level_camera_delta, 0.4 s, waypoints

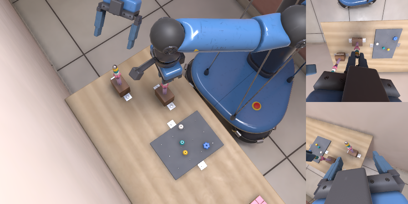R -124 809 461, -28 72 -63, -92 0 40, 94. L 21 825 346, 0 100 0, 39 0 -92, 14. Base. Camera 1002, -1 95 31, 100 2 0

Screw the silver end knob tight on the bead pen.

R500500500 L500500500500500500509 B500500500
